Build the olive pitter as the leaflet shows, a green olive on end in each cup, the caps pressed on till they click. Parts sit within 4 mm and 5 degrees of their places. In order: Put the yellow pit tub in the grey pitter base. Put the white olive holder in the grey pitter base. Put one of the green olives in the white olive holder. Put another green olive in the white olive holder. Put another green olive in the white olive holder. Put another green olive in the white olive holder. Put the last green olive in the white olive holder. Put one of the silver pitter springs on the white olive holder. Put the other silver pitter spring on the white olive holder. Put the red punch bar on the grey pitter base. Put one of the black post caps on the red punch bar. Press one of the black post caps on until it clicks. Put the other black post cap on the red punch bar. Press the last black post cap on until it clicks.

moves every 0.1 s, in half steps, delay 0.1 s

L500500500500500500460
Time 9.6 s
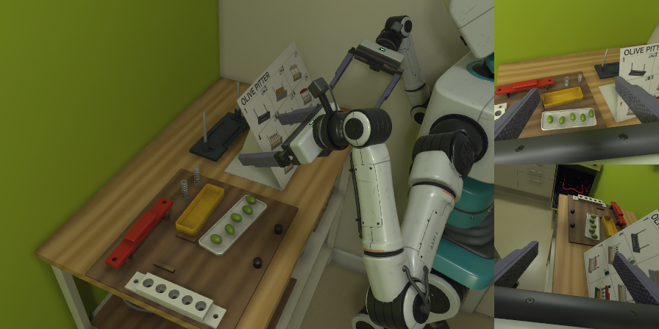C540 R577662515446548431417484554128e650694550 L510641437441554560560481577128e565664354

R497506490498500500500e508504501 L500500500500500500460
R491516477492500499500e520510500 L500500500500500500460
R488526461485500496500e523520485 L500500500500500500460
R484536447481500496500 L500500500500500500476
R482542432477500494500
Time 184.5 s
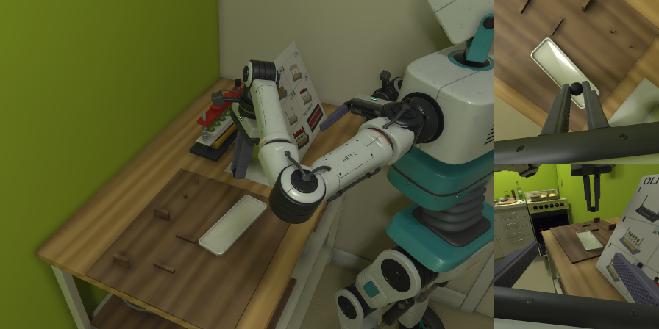C540 R569683500428516432435521573128e675713519 L497681460483598494470501596021e524636391

L472446581503538501500
L472444581503538501500
L475444582503538503500
L475446582503538503500
L474446580504538505500e477474570
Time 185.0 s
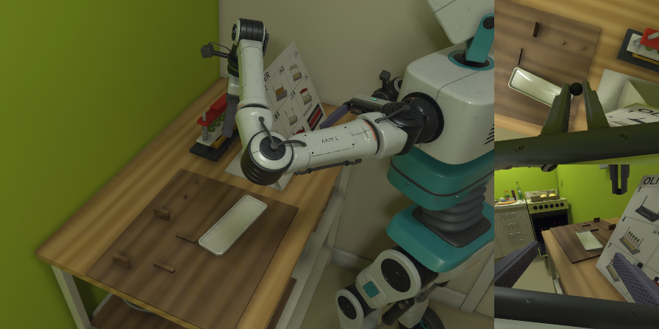C540 R569683500428516432435521573128e675713519 L490666482481598502507499600021e511633411

L474444580502536506500e482470571
L474444580502536506500e486470571
L475446582502538506500e492466569
L475458582503538507500e497464561
L473480583503538509500e499478554
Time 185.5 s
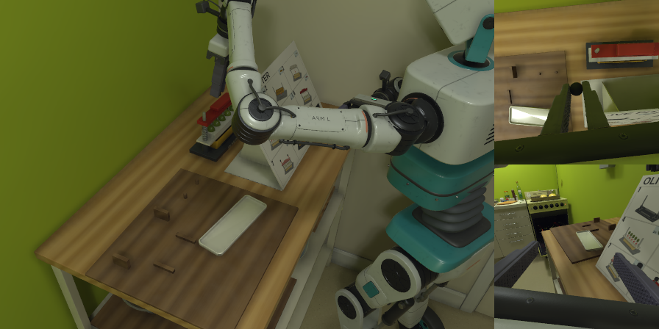C540 R569683500428516432435521573128e675713519 L483652503480598510538498592021e506624432

L476522573503532507500e499498537
L483574553502524506500
L488598530501514504500
L494598513503508501500
L500580504
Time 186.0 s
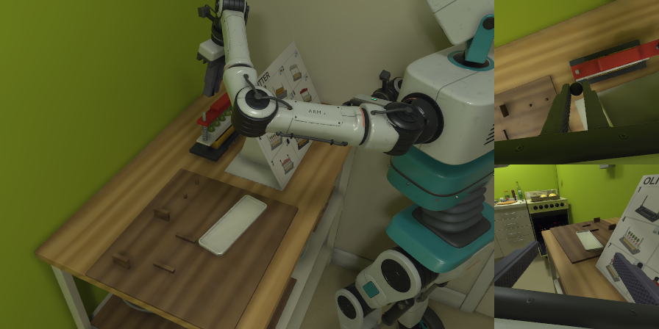C540 R569683500428516432435521573128e675713519 L478665520479596517562500579021e505625440

L501560502
L500538500500500500500
hold
hold
hold
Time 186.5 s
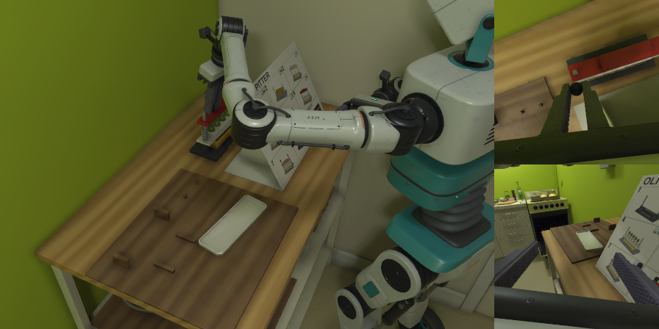C540 R569683500428516432435521573128e675713519 L478676520479596518563500578021e505631437

L500500500
L497500503
L484502514
L472502523
L474508522
L484512514
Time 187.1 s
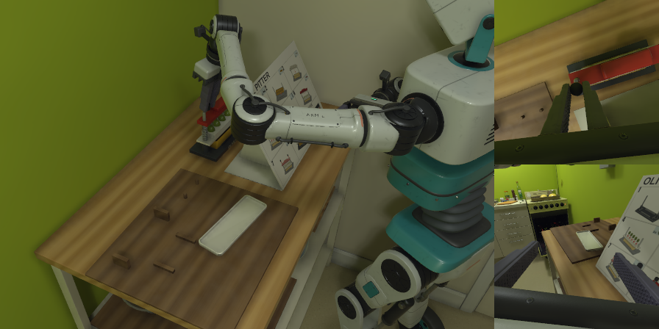C540 R569683500428516432435521573128e675713519 L474677524479596517562499578021e505631440

L491516505
L498520501
L500526500
L500528500
L500518500
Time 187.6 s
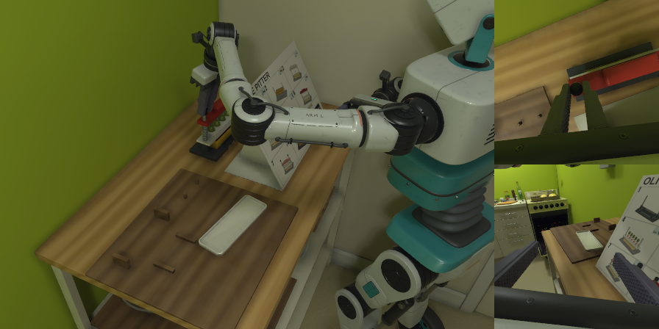C540 R569683500428516432435521573128e675713519 L472683525479596518562500578021e505632442

hold
hold
L500506500499500498513
hold
hold
L500504500
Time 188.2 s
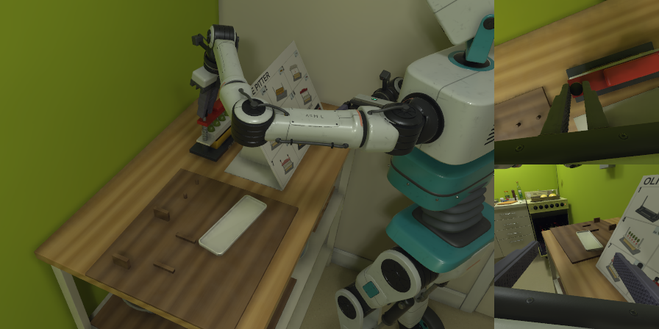C540 R569683500428516432435521573128e675713519 L472683525479596518562499578021e505633441

L500496500
L502480499
L498468501
L490468508
L485476512
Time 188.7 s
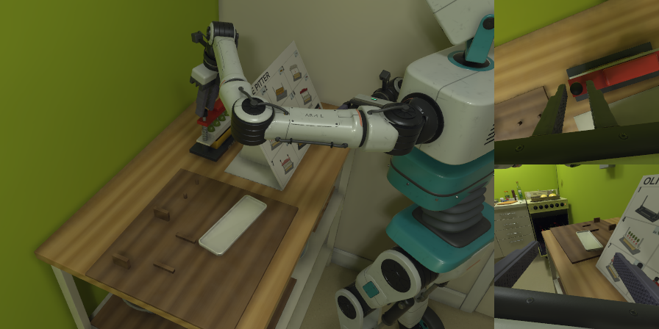C540 R569683500428516432435521573128e675713519 L472680525479596518562499578034e505632442

L491488510
hold
hold
hold
L498500501500500500467
hold
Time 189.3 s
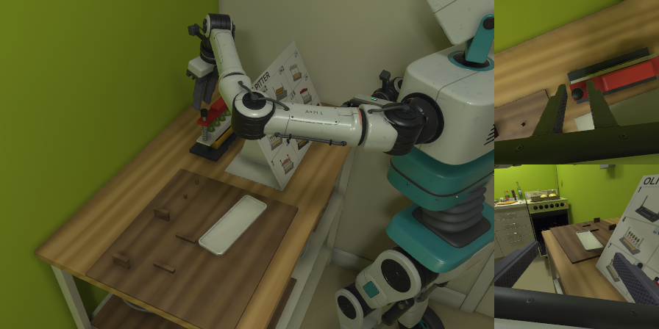C540 R569683500428516432435521573128e675713519 L470677527479596518563499578034e505631445

L500500500
hold
hold
hold
L500504500
